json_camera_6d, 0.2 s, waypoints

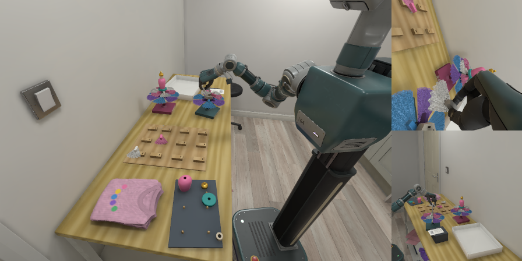R 47 -255 1070, -17 41 90, -98 6 -21, 0, tips 15 36 123, 16 57 125, 6 45 63, -10 43 56, -22 42 51. Base. Camera 634, 2 -80 -60
{"arm": {"position": [0.047, -0.255, 1.070], "rotation": [0.138, 0.912, -0.387, -0.976, 0.059, -0.208], "gripper": 0.000, "thumb": [0.015, 0.036, 0.123], "index": [0.016, 0.057, 0.125], "middle": [0.006, 0.045, 0.063], "ring": [-0.010, 0.043, 0.056], "little": [-0.022, 0.042, 0.051]}, "base": [0.000, 0.000, 0.000]}

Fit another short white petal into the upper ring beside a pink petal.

{"arm": {"position": [0.059, -0.252, 1.078], "rotation": [0.138, 0.912, -0.386, -0.976, 0.059, -0.209], "gripper": 0.001, "thumb": [0.016, 0.046, 0.120], "index": [0.018, 0.047, 0.121], "middle": [0.006, 0.045, 0.063], "ring": [-0.010, 0.042, 0.056], "little": [-0.021, 0.041, 0.051]}, "base": [-0.001, 0.000, 0.000]}
